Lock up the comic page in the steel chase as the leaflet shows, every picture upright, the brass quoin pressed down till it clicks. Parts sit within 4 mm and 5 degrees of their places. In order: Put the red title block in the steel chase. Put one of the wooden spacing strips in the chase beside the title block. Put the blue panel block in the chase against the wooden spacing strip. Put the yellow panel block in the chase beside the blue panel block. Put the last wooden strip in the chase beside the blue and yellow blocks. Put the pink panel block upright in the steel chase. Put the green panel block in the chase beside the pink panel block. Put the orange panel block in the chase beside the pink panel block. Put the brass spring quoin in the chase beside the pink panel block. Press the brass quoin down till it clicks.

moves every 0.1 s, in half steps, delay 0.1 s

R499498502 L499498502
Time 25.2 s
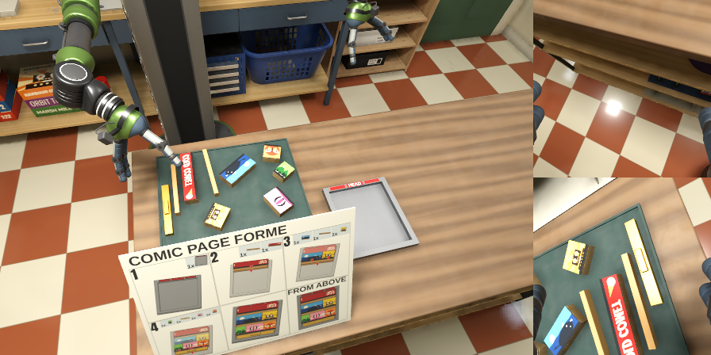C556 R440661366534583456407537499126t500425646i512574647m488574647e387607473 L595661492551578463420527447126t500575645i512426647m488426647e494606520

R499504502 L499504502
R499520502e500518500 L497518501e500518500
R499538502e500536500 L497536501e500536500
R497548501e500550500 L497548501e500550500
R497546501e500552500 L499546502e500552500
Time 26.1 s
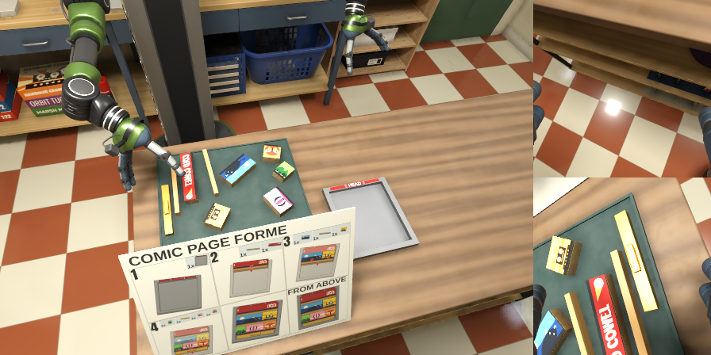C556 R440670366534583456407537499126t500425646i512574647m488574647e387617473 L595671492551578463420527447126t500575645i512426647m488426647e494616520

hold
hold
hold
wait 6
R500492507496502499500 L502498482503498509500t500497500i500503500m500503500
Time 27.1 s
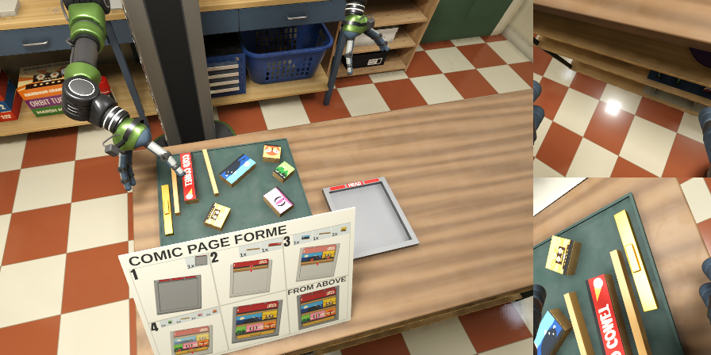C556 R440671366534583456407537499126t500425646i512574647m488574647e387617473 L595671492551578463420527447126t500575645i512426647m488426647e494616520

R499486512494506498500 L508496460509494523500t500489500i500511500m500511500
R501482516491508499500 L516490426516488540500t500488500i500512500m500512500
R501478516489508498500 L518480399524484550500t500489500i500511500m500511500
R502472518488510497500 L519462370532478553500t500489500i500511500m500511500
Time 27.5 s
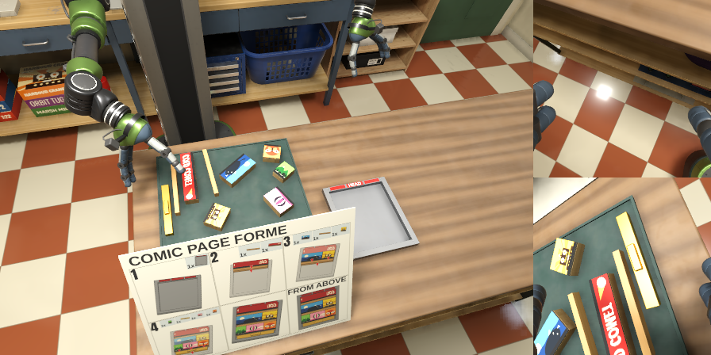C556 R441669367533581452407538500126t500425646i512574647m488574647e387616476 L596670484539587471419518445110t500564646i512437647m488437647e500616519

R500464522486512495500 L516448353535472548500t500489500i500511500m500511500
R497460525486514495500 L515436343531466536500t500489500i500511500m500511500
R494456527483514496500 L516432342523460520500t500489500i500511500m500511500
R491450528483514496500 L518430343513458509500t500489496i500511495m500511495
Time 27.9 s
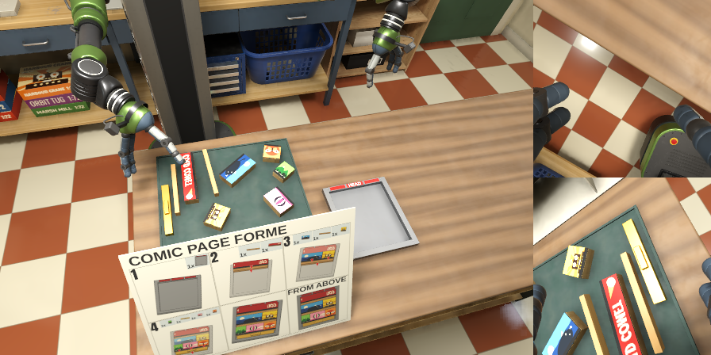C556 R441662371531576443408540504126t500425646i512574647m488574647e384615484 L599662459518598494426509434085t500552646i512450647m488450647e520610508

R490444529482516495500 L517430344503456502500t500489491i500511491m500511491
R489440531483516493500 L514430345494456498500t500489488i500509491m500509491
R487440530483516493500 L511432345488458497500t500492500i500506499m500506499
R485442529484514491500 L507432345483458496500t500499498i500502496m500502496
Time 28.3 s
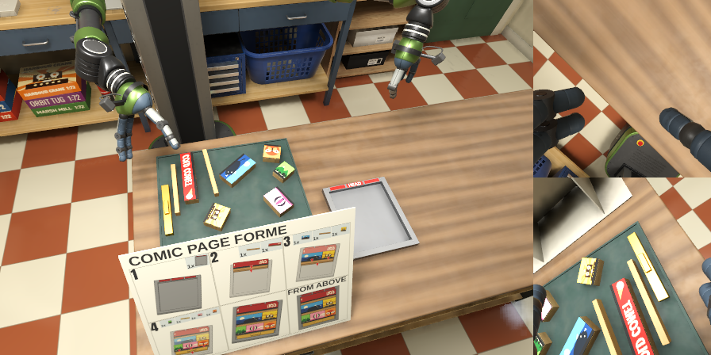C556 R439653375527569433410543508126t500425646i512574647m488574647e380613494 L602651432516599501445510417057t500537637i512463638m488463638e530602494

R484444528484514491500 L503428347479460495500t500495498i500503499m500503499
R485448526486512493500 L495426348476460496500t500485492i500511496m500511496
R484454523489512495500 L488424351472464498500t500499497i500499500m500499500
R486458520491510496500 L479422353471466500500t500495498i500506497m500506497
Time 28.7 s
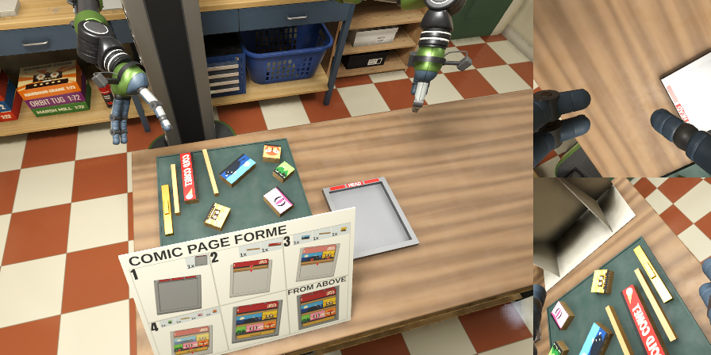C556 R437643380524562425413548511126t500425646i512574647m488574647e375610502 L603638404518598494467501406041t500528634i512470637m488470637e533595482

R486462517491508496500 L474424361470468501500t500508499i500496497m500496497
R488468514492506497500 L471428376471474504500t500498496i500494510m500494510
R492476512493504495500 L470438395475478505500t500506499i500491505m500491505
R493480510495504497500 L475450423481486504500t500502500i500500497m500500497
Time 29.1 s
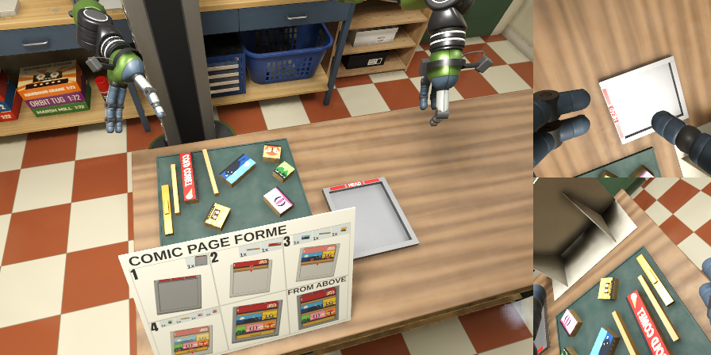C556 R435637382522558421414550513126t500425646i512574647m488574647e371608506 L599627383519597483483486402047t500531632i512467637m488467637e533589471

R493484510497504498500 L482466449486490503500t500505501i500502491m500502491
R494488505 L489480473i500502493m500502493
L495490489
hold
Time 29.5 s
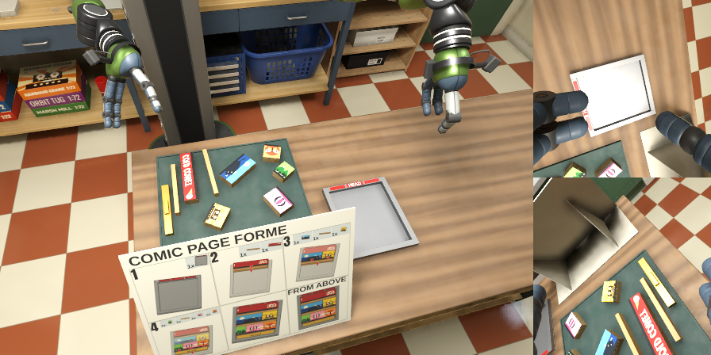C556 R434634383521556420415551514126t500425646i512574647m488574647e369607508 L596620371518595475491477403052t500535632i512466633m488466633e532586467

L499498502
hold
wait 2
R498498503 L497496505
R497498505
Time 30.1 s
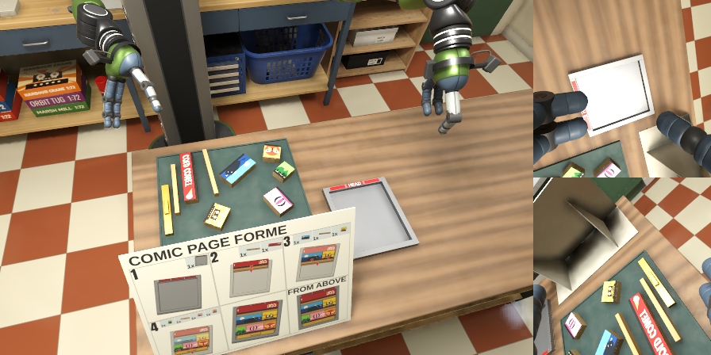C556 R434634383521556420415551514126t500425646i512574647m488574647e369607508 L596620371518595475491476403052t500535632i512466633m488466633e532586467

hold
hold
hold
B500500499
B503502492
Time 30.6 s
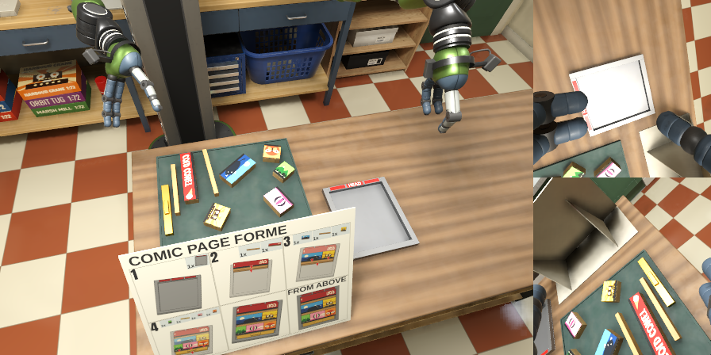C556 R434634384521556420415551514126t500425646i512574647m488574647e369606508 L595620371518595475491476403052t500535632i512466633m488466633e532586467

B508506479
B513511463
B517514450
B521517440
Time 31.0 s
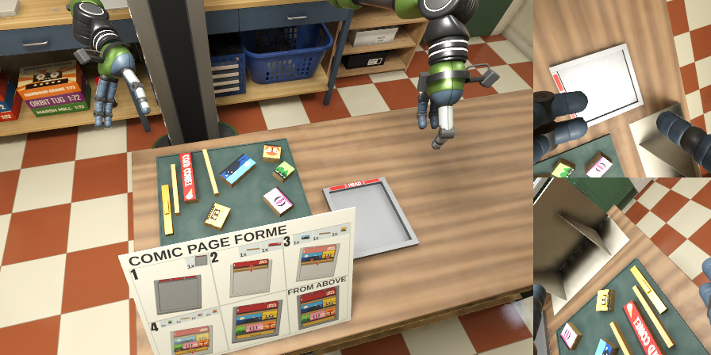C556 R428634382514556418417551521126t500425646i512574647m488574647e373607510 L588619356517595473483476404052t500535632i512466633m488466633e532586459

B525518433
B526519429
B526519428
B524518432
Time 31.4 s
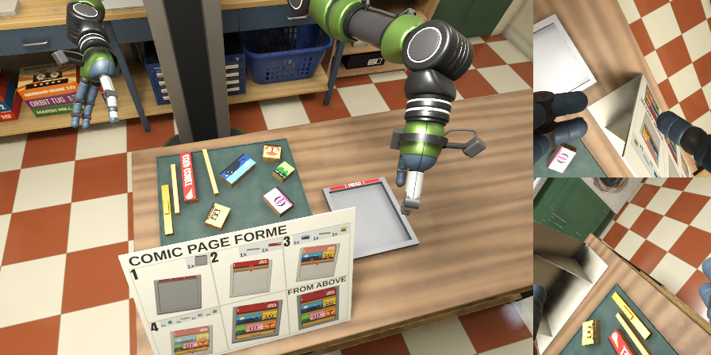C556 R414634378497556417422551537126t500425646i512574647m488574647e384607515 L565620320511595471464476410052t500535632i512466633m488466633e531586434

B521516439
B517513450
B513510463
B508506478
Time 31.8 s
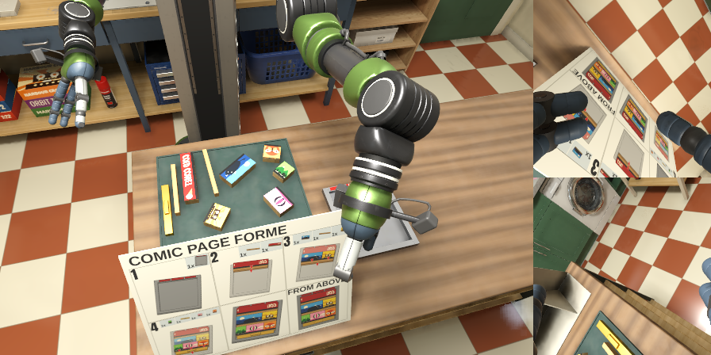C556 R400634377483556419430551550126t500425646i512574647m488574647e396606518 L539620294506595469449476417052t500535632i512466633m488466633e525586411

hold
L497496506
hold
hold
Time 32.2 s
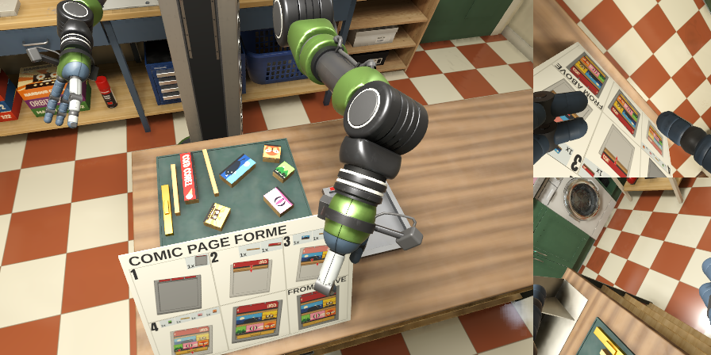C556 R398634378481556419431551552126t500425646i512574647m488574647e398606518 L535620292505595469447476419052t500535632i512466633m488466633e523587406

hold
hold
E504500
E524498
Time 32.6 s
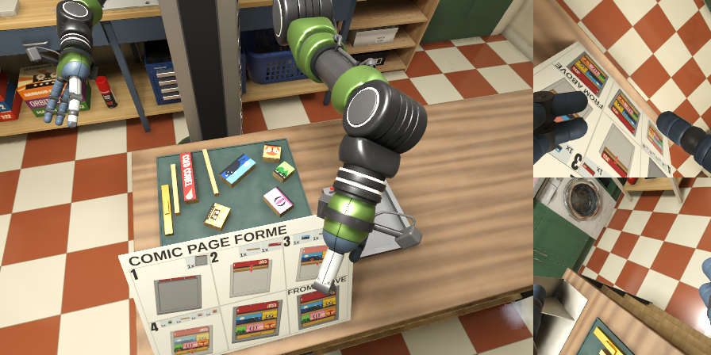C556 R398634377481556419431551552126t500425646i512574647m488574647e398606518 L535620291505595469447476419052t500535632i512466633m488466633e523586406

E553495
E579492
E588491
E574493
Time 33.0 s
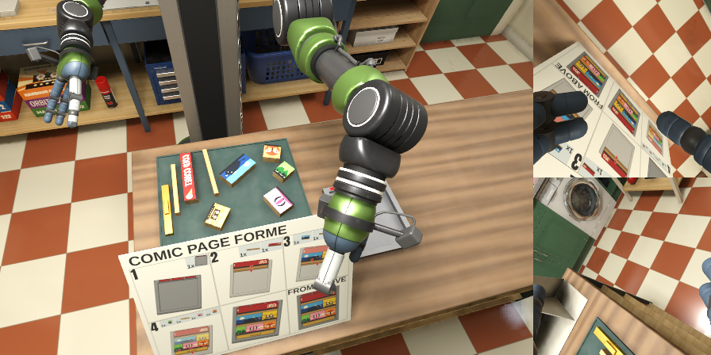C556 R398634377481556419431551552126t500425646i512574647m488574647e398606518 L535620292505595469447476419052t500535632i512466633m488466633e523586406

hold
hold
hold
hold
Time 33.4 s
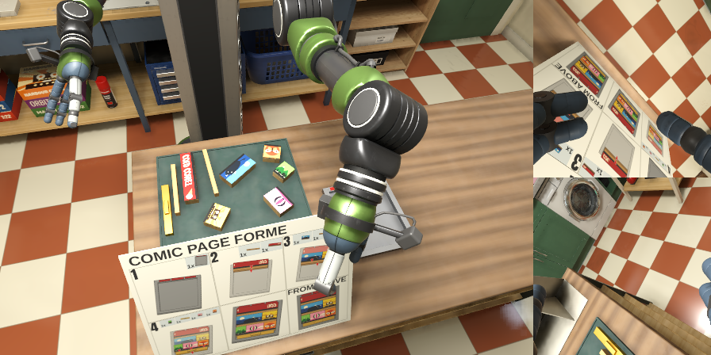C556 R398634377481556419431551552126t500425646i512574647m488574647e398606518 L535620291505595469447476419052t500535632i512466633m488466633e523586406

hold
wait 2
L489486514494502499500t500495498i500505498m500505498
L478472529489504498500
L460450550483506497500t500495498
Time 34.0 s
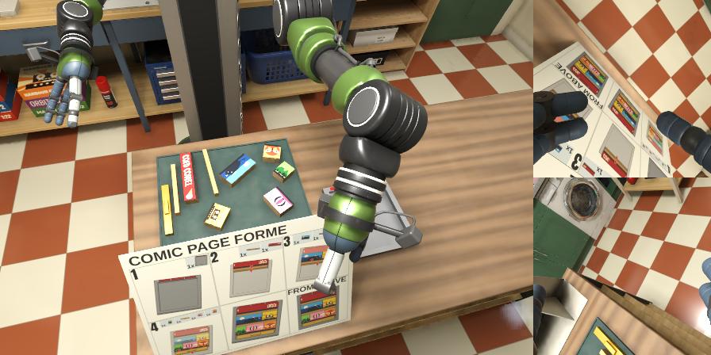C556 R398634377481556419431551552126t500425646i512574647m488574647e398606518 L535619292505595468447476419051t500535632i512467633m488467633e523587407

L445432567480508497500i500503499m500503499
L430424584479512496500i500501499m500501499
L421426594479514496500t500494497i500504498m500504498
L413446604480518497500t500496500i500503500m500503500
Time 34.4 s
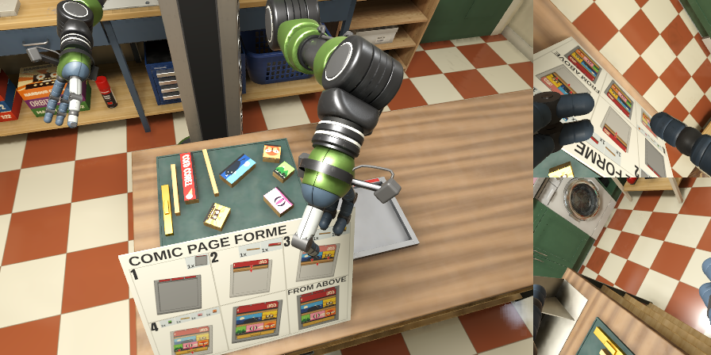C556 R398634377481556419431551552126t500425646i512574647m488574647e398606518 L527609302505591458443468425041t500530630i512471631m488471631e519597417

L405472608483520497500t500495498i500504499m500504499
L403502612487520499500t500500501i500501501m500501501
L402522613489522498500
L406540611491522499500
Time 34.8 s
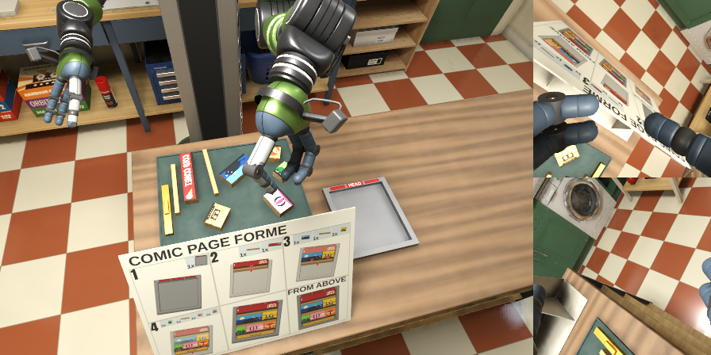C556 R398634377481556419431551552126t500425646i512574647m488574647e398606518 L513603317502586448435462434033t500525628i512475630m488475630e513607433

L408554608494524499500
L410564604496524500500
L414572602498526499500
L417578597501526498500
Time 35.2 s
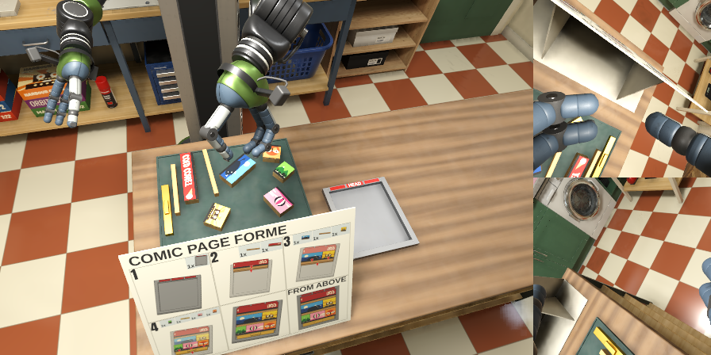C556 R398634378481556419431551552126t500425646i512574647m488574647e398606518 L495611338495583444426459447035t500526629i512474631m488474631e508615454

L419584593507526497500
L422590588509526496500
L427598584513526494500
L433606578518526494500
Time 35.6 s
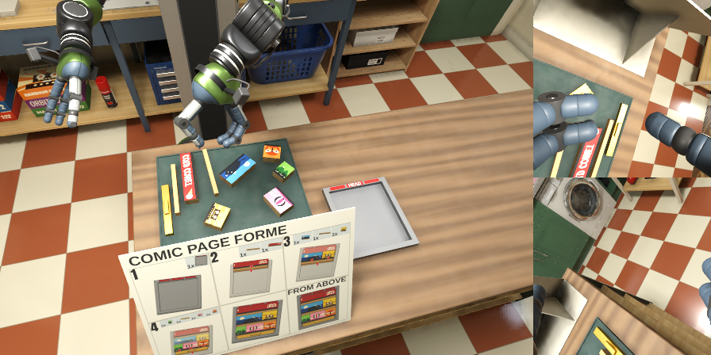C556 R398634377481556419431551552126t500425646i512574647m488574647e398607518 L480626355488584447418462458035t500526629i512474631m488474631e508617472

L436612573521524492500
L440616567527524491500
L445622562529522487500
L447624559534522486500
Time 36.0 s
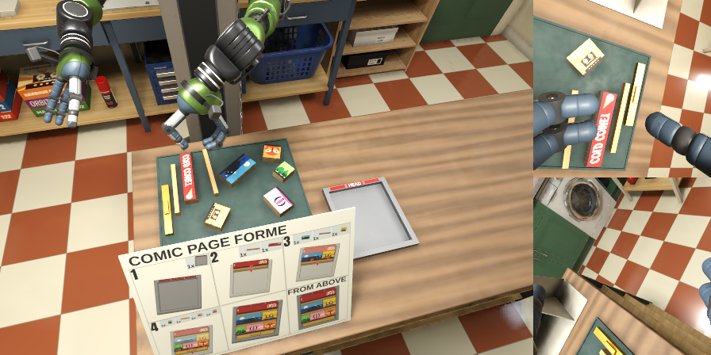C556 R398634378481556419431551552126t500425646i512574647m488574647e398607518 L469645368486590459410471466035t500526629i512474631m488474631e509616479

L449626556538522484500
L455618547539520482500
L461606540539518482500
L472582527534512483500
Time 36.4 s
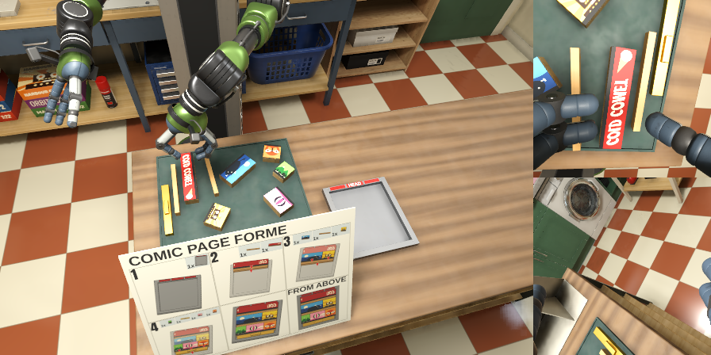C556 R398634378481556419431551552126t500425646i512574647m488574647e398607518 L460667378491598481404486474035t500526629i512474631m488474631e508617475

L484560514527506486500
L494532506517502492500
hold
L501502503
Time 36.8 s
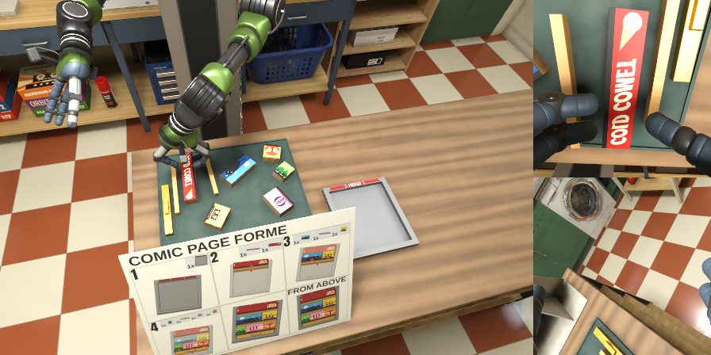C556 R398634377481556419431551552126t500425646i512574647m488574647e398607518 L456680382499600499403499478035t500526629i512474631m488474631e505616466

hold
hold
L502510501
L502520501
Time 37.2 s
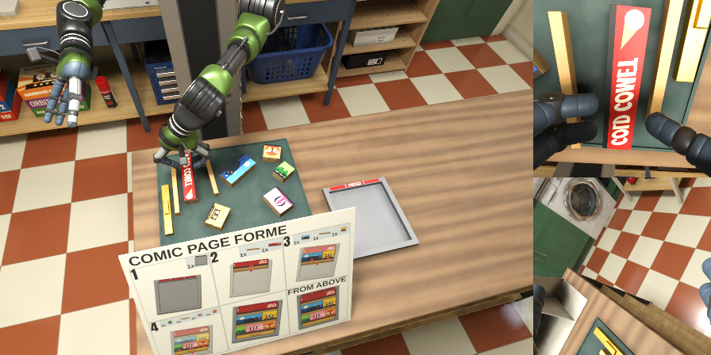C556 R398634377481556419431551552126t500425646i512574647m488574647e398607518 L456680382500600500403500478035t500526629i512474631m488474631e505616466

L502532501
L502536501
L503538499
L502536501
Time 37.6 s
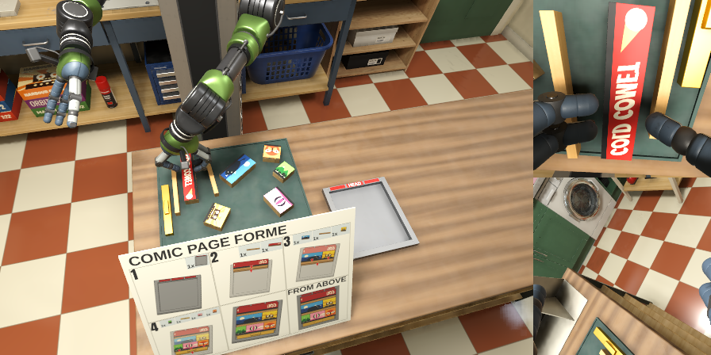C556 R398634377481556419431551552126t500425646i512574647m488574647e398607518 L456685382500600500403500478035t500526629i512474631m488474631e504616465

L502530501
L501524503
L502514501
hold
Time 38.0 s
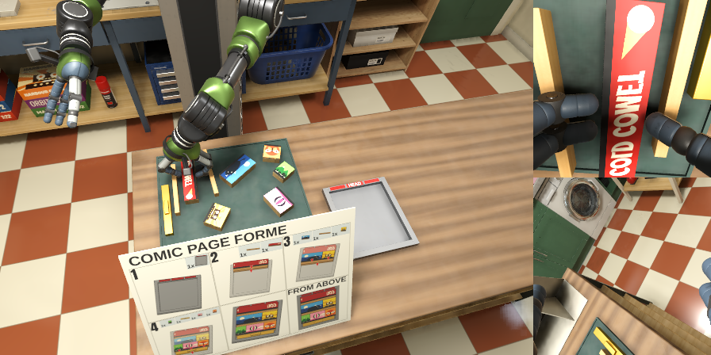C556 R398634377481556419431551552126t500425646i512574647m488574647e398607518 L457691381500600500403500478035t500526629i512474631m488474631e504616464

hold
hold
Lt500496500i500504500m500504500
Lt500495500i500505500m500505500
Lt500495500i500505500m500505500
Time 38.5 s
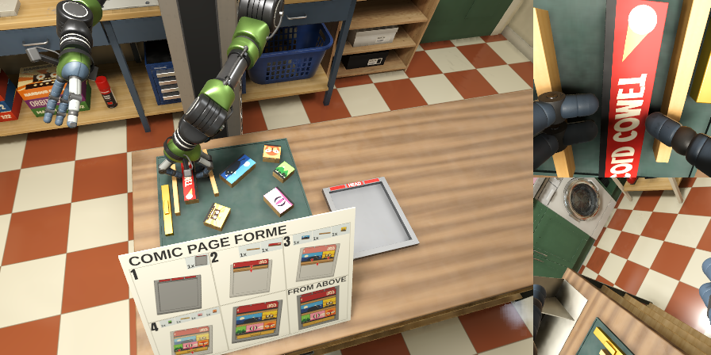C556 R398634377481556419431551552126t500425646i512574647m488574647e398607518 L457692381500600500403500478033t500526629i512475631m488475631e504616464

Lt500495500i500502500m500505500
Lt500498499i500502499m500502499
Lt500498498
Lt500497498i500504498m500504498
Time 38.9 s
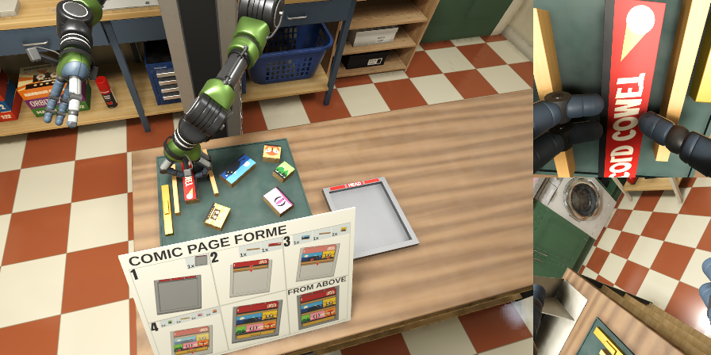C556 R398634378481556419431551552126t500425646i512574647m488574647e398607518 L457691381500600500403500478025t500521629i512478631m488478631e504616464

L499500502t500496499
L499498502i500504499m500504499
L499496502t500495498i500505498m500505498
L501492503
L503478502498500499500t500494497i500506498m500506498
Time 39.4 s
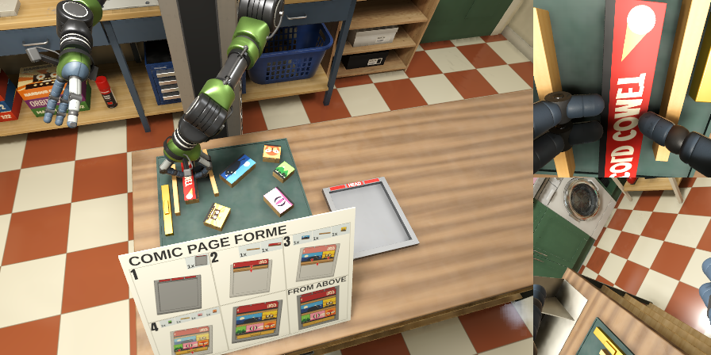C556 R398634377481556419431551552126t500425646i512574647m488574647e398607518 L457691381500600500403500478025t500521629i512479631m488479631e504616464

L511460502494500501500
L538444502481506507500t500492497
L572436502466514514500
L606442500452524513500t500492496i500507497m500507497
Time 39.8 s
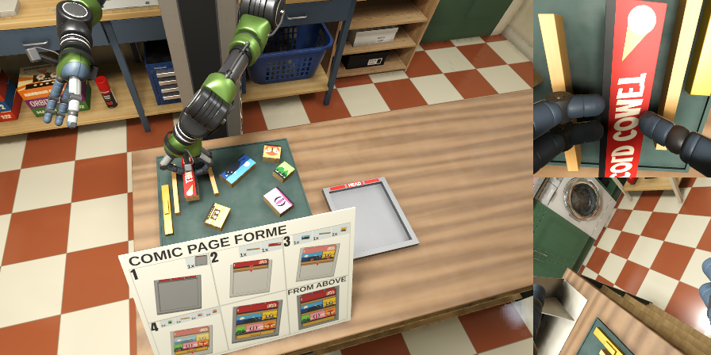C556 R398634377481556419431551552126t500425646i512574647m488574647e398607518 L458687381499600498402499478025t500521629i512479631m488479631e506616467

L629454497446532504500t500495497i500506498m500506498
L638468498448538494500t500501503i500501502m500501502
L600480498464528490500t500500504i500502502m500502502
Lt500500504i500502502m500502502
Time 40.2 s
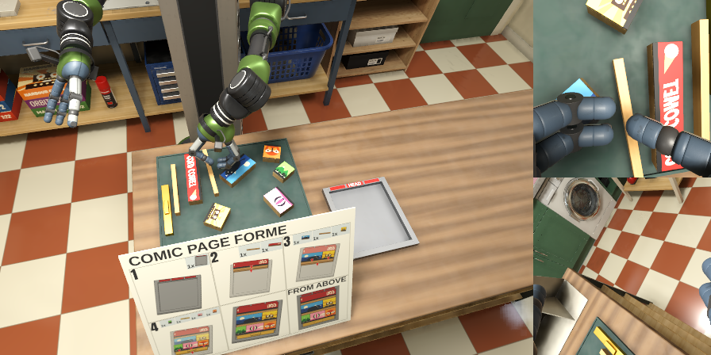C556 R398634378481556419431551552126t500425646i512574647m488574647e398607518 L479677380491594469401490498008t500512625i512487628m488487628e509616483

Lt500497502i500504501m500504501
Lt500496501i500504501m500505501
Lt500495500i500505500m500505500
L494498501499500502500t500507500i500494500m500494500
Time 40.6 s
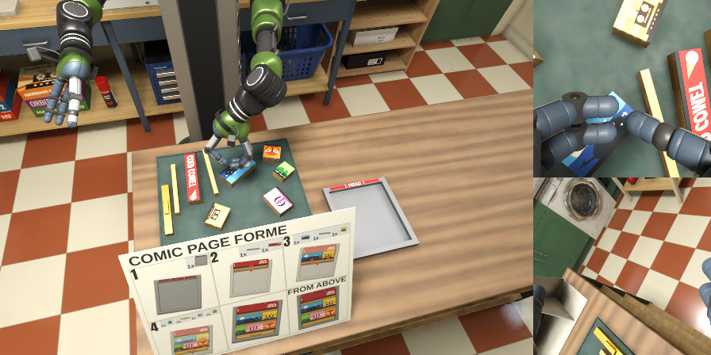C556 R398634378481556419431551552126t500425646i512574647m488574647e398607518 L485676380492592462400493505005t500511629i512489630m488489631e508616486

L477498502500498504500t500517500i500484500m500484500
L450502505503496507500m500484500
L417506505512486512500
L395510503525478513500
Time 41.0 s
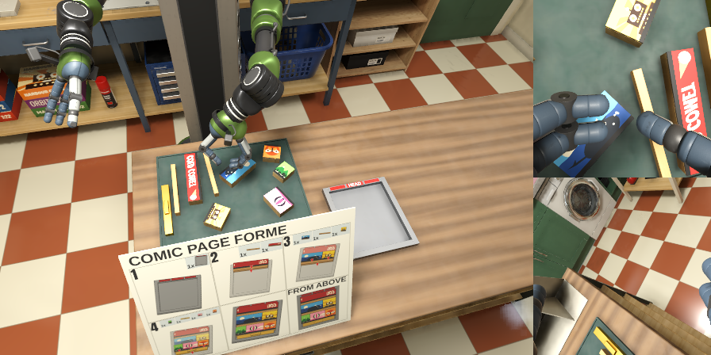C556 R398634378481556419431551552126t500425646i512574647m488574647e398607518 L483676380491592462400492504020t500519630i512482631m488482631e508616486

L387510501545472504500
L398508498556472492500
L433512499553478486500
L468516499540484485500
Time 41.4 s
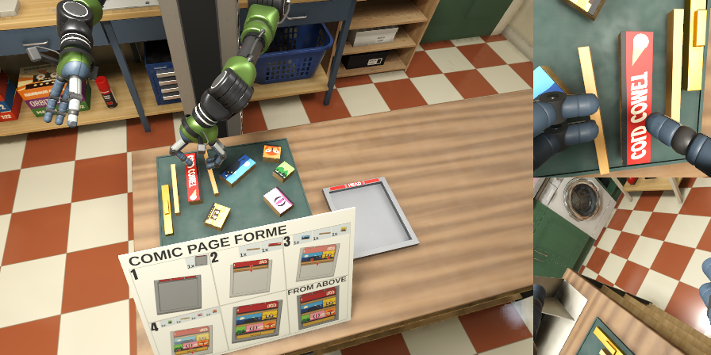C556 R398634378481556419431551552126t500425646i512574647m488574647e398607518 L464678380492598482401490487034t500526630i512475631m488475631e508617475

L493512500522492490500
hold
L502500504
hold
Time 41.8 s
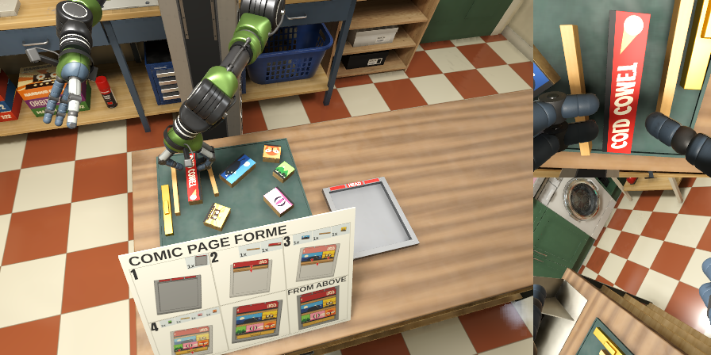C556 R398634377481556419431551552126t500425646i512574647m488574647e398607518 L460680380500600500402500479034t500526630i512475631m488475631e505616466

L501500503500500500500
L500502500
L500512500
L501522503
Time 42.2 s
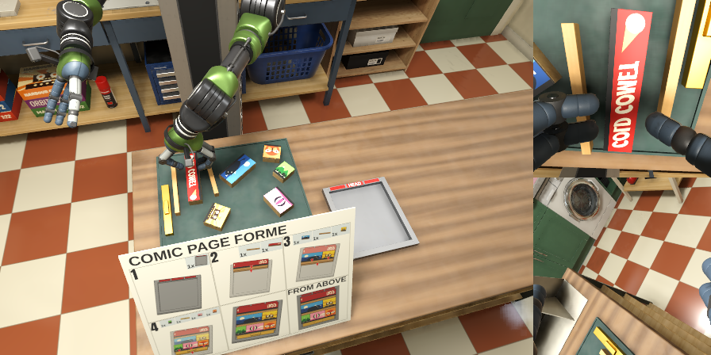C556 R398634378481556419431551552126t500425646i512574647m488574647e398607518 L460680381500600500402500479034t500526630i512475631m488475631e505616466

L501530506
L501534506
L501536503
L501534503
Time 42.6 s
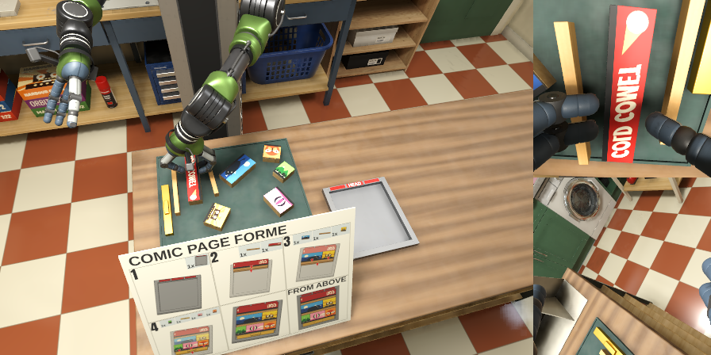C556 R398634377481556419431551552126t500425646i512574647m488574647e398607518 L460685381500600500402500479034t500526630i512475631m488475631e505616465

L501530503500498500500
L501524503
hold
hold
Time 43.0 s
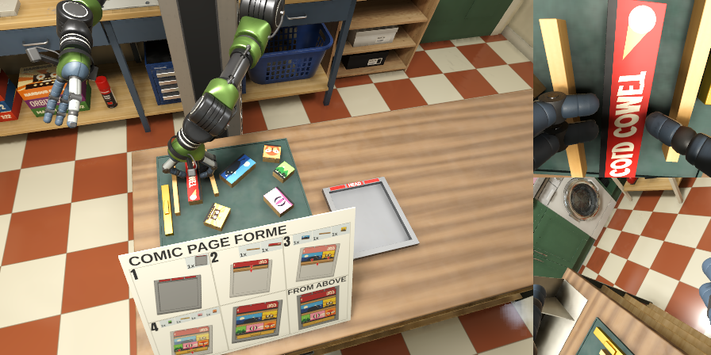C556 R398634377481556419431551552126t500425646i512574647m488574647e398607518 L460691381500600500402500479034t500526630i512475631m488475631e505616464

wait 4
L502500501
hold
hold
Lt500498500i500502500m500502500
Lt500495500i500505500m500505500
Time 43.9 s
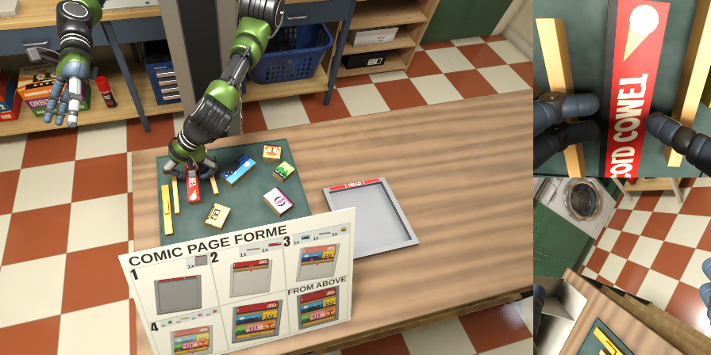C556 R398634377481556419431551552126t500425646i512574647m488574647e398607518 L460692381500600500402500479034t500526630i512475631m488475631e505616464

Lt500495500i500505500m500505500
Lt500495500i500505500m500505500
Lt500498499i500502499m500502499
Lt500497498i500502498m500502498
